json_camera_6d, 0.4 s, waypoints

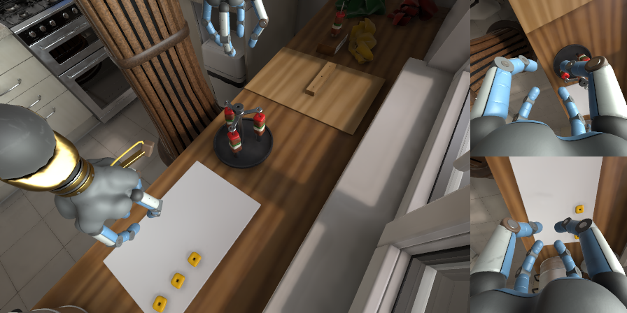R -219 125 477, 11 50 86, -3 86 -50, 42, tips 0 -31 179, 30 0 179, 0 31 179, -31 0 179. L 1 -327 600, 12 51 85, 96 16 -23, 69, tips 0 45 179, 45 0 179, 0 -44 178, -44 0 179. Camera 637, -11 -50 -86
{"right": {"position": [-0.219, 0.125, 0.477], "rotation": [0.993, -0.034, -0.111, -0.027, 0.864, -0.503], "gripper": 0.042, "thumb": [0.000, -0.031, 0.179], "index": [0.030, 0.000, 0.179], "middle": [0.000, 0.031, 0.179], "ring": [-0.031, 0.000, 0.179]}, "left": {"position": [0.001, -0.327, 0.600], "rotation": [0.254, -0.846, 0.468, 0.960, 0.163, -0.226], "gripper": 0.069, "thumb": [0.000, 0.045, 0.179], "index": [0.045, 0.000, 0.179], "middle": [0.000, -0.044, 0.178], "ring": [-0.044, 0.000, 0.179]}}

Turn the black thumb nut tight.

{"done": true}
